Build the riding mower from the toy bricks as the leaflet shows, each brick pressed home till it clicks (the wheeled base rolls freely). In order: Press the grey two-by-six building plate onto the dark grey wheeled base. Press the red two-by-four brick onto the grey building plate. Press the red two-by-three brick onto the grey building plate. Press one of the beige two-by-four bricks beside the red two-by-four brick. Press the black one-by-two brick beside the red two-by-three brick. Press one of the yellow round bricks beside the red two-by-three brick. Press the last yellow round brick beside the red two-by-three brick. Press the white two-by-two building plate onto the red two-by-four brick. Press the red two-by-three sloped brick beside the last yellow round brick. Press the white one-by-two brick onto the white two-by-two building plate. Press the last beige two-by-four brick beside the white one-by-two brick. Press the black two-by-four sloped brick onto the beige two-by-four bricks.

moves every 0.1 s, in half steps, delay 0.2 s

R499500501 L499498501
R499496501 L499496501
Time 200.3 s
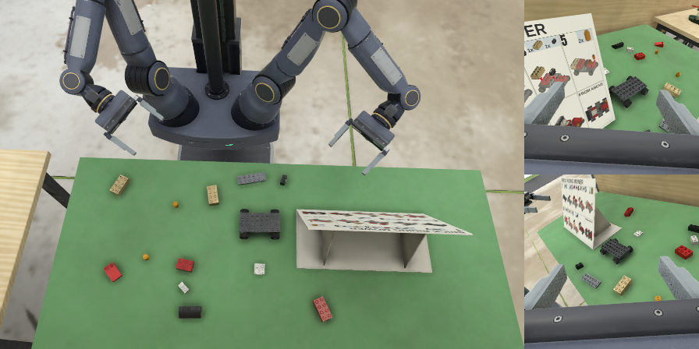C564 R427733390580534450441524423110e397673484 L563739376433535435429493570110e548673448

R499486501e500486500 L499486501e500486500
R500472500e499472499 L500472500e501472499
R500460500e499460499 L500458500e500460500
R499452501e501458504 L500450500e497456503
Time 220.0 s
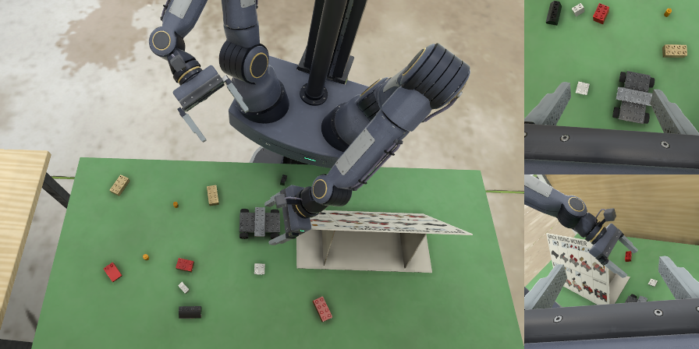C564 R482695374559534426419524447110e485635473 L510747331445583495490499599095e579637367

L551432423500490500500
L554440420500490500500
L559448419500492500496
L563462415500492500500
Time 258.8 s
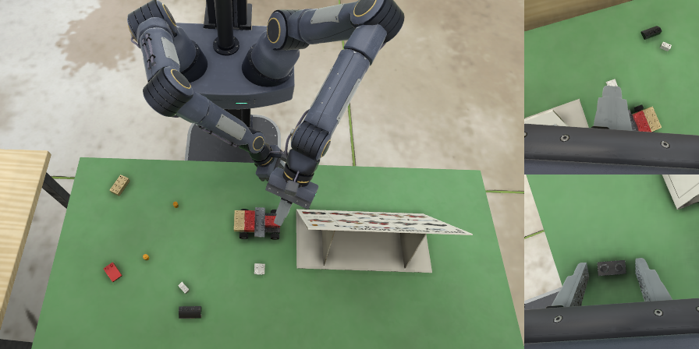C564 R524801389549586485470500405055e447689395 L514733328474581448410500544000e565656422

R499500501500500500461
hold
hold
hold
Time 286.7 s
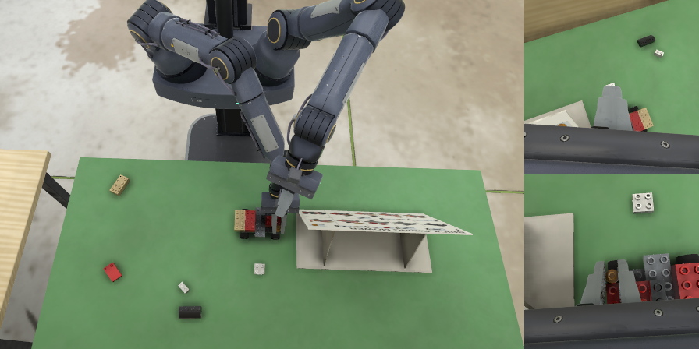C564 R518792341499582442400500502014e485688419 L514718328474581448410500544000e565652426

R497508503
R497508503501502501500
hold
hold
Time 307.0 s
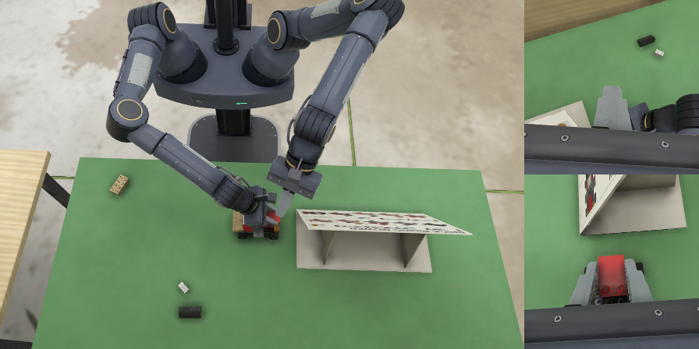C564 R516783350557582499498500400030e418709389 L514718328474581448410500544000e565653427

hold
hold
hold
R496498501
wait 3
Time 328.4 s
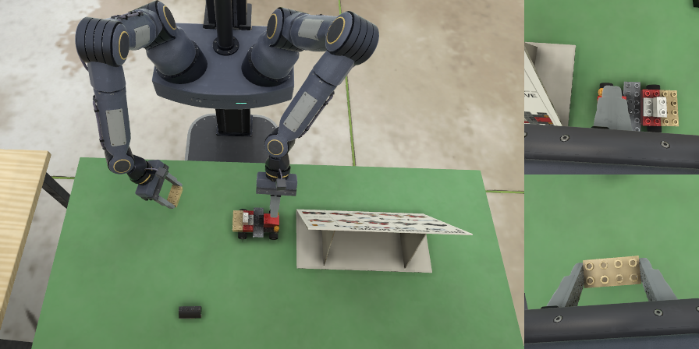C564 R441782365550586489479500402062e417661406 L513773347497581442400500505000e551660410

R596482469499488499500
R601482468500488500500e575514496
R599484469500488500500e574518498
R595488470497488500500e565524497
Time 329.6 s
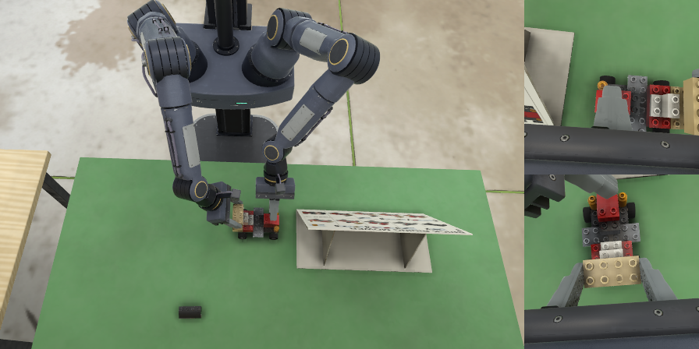C564 R488779350551586499498500400062e449671404 L514781348499581441400500502000e553669404

hold
R497500500
R496504501
R496510501
R499516501
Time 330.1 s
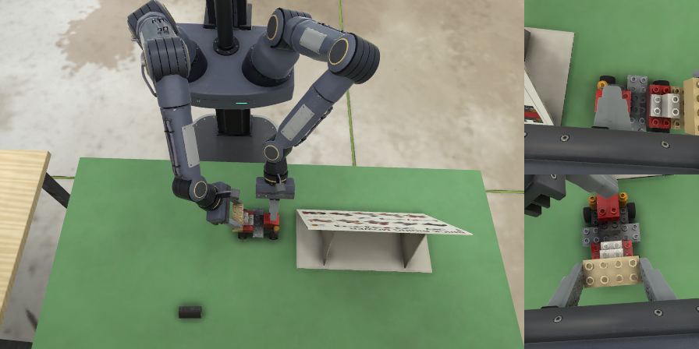C564 R488779350552586499498500400062e449671403 L514781348499581441400500502000e553669404

R499520501
R499520501
R500520503
R503520503
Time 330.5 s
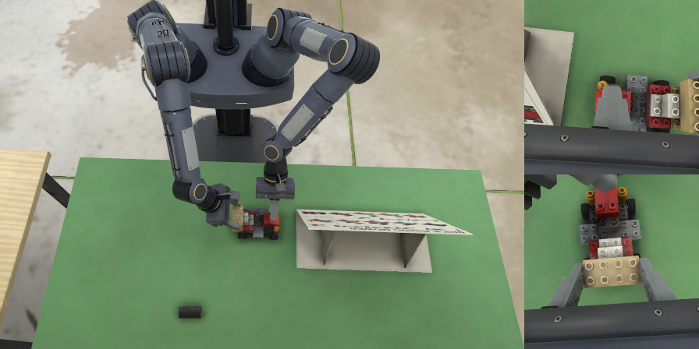C564 R488782350552586499498500400062e449674402 L514781348499581441400500502000e553669404

R500514503
R499506501
R499502501
hold
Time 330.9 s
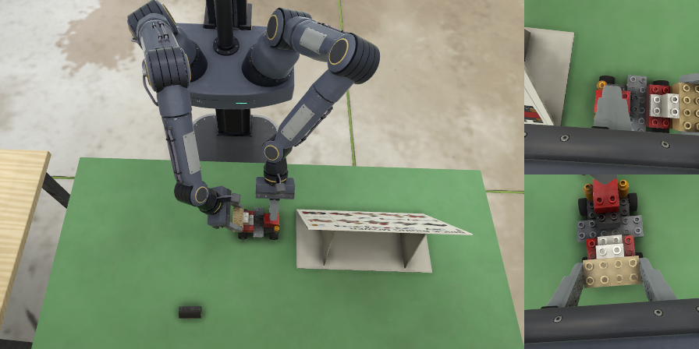C564 R488786350552586499498500400062e449676401 L514781348499581441400500502000e553669404

R499500501
R499502501
hold
hold
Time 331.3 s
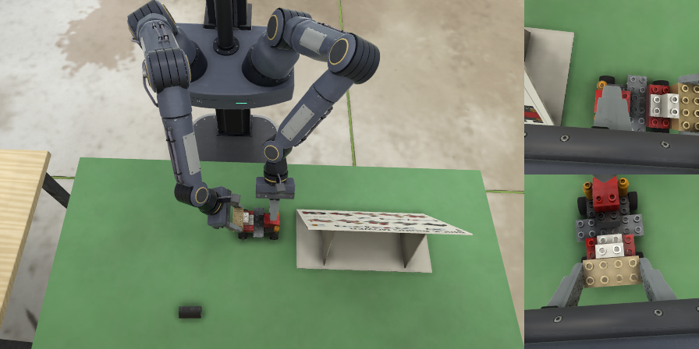C564 R488787350552586499498500400062e449677400 L514781348499581441400500502000e553669404

hold
R497502503 L501512501
R497504503 L501524501
L501526501
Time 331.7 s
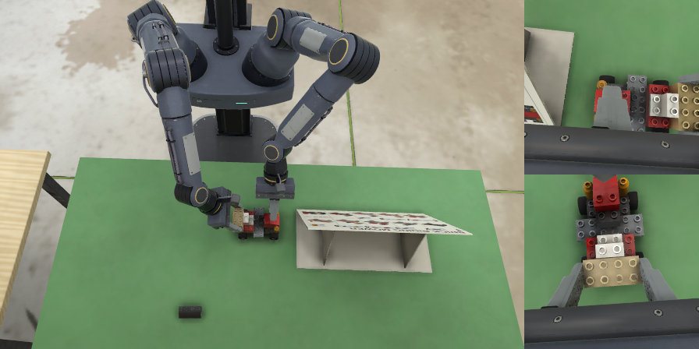C564 R488787350552586499498500400062e449677400 L514781348499581441400500502000e553669404

R499504501500500503500 L499516501501500499500
R497512503
R497520503500500503500 L500504503
R497528503501500504500
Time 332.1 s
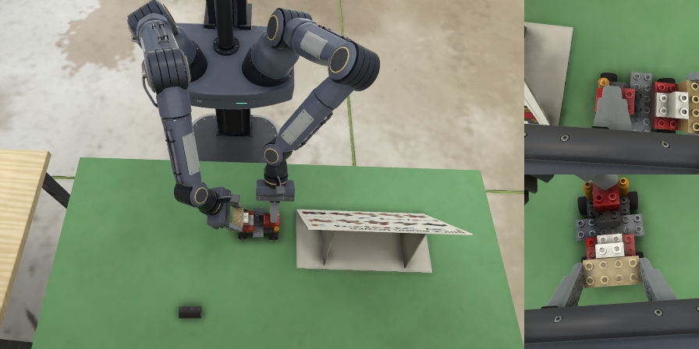C564 R488787350552586499498500400062e449677400 L514785347499581441400500502000e554673402

R494534503
R494528503500500506500
R494528503500500506500
R497518503500500503500 L499504501
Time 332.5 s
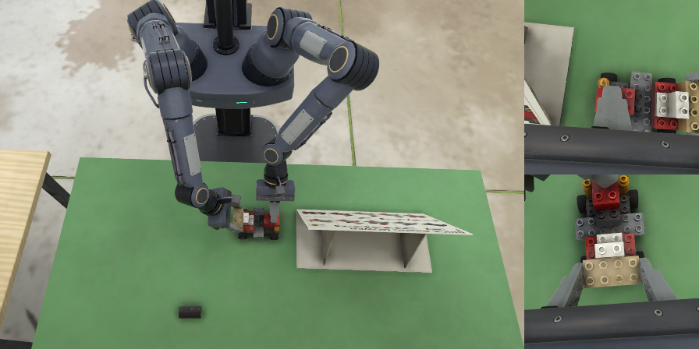C564 R488788350551586499499500400062e449678400 L514785348499581441400500502000e554673402

R497508503
L499502501500500500500
R500506503
hold
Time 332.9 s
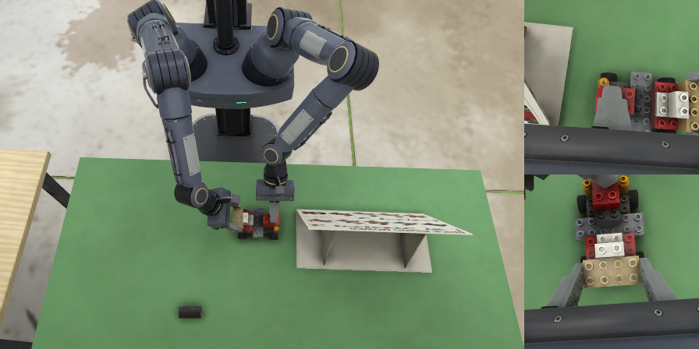C564 R488788350551586499499500400062e449678400 L514785348499581442400500502000e554673402

hold
hold
R499502501500500500500
R500500503500500500512
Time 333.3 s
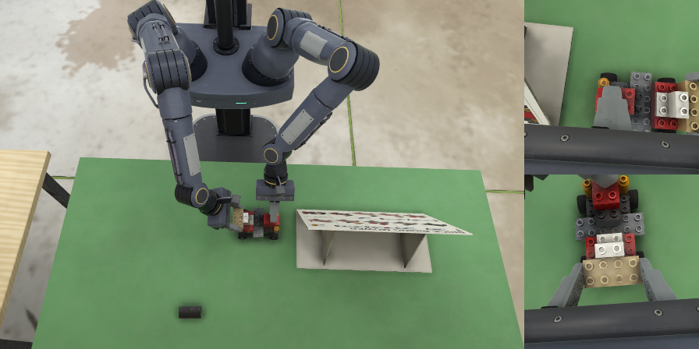C564 R488788350551586499499500400062e449678400 L514785348499581441400500502000e554673402

R500498503 L500500500
L500496500
L500484500
L499472501
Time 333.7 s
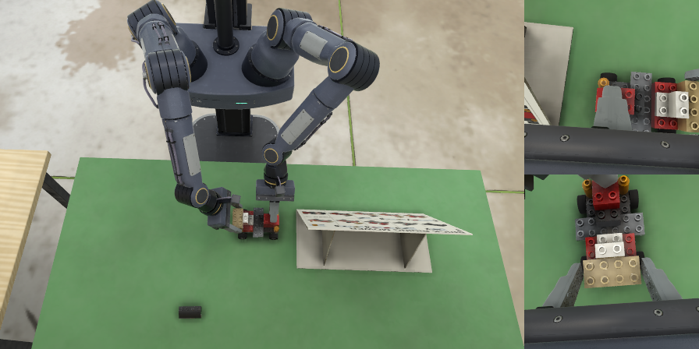C564 R488788350551586499499500400074e449678400 L514785348499581441400500502000e554673402

L498474504
hold
hold
hold
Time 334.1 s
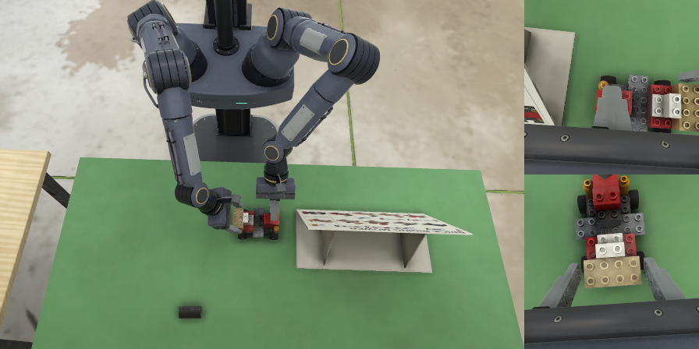C564 R488788350551586499499500400074e449677400 L514781348499581441400500502000e553669404

hold
hold
R497500503
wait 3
R497470503500502500500 L500478511
R493440501500504500500 L499460525
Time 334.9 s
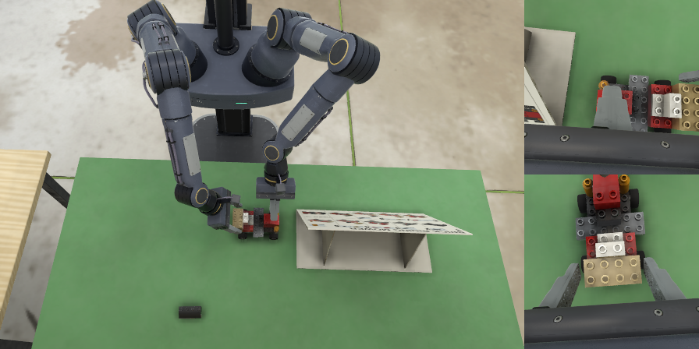C564 R488788350551586500499500400074e449677400 L514781348499581441400500502000e553669404

R474418502499514499500 L499474552
R452416501500524500500e481432536 L501506575
R428426498500530500500e471436537 L501526575
R409444499500532500500 L500526559
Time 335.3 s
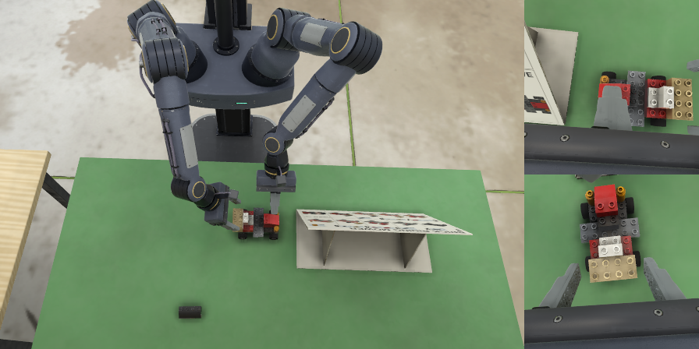C564 R486778350551586497494500400074e447669404 L514776353499581441400500502000e554664408

R397464500500532500500 L499516534
R392478501500532500500
R387488501500532500500 L500500503
R387494501500530500500
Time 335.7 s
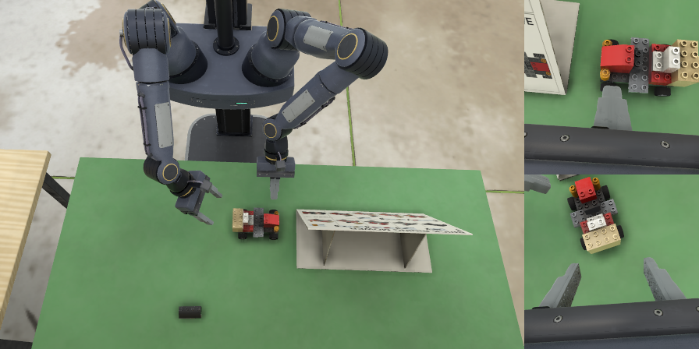C564 R471766350550586487474500403074e439657411 L514780364499581441400500502000e558668407

R390496501500530500500
R388496502500532500500e459490505
R390498501500532500500
R390504501500530500500
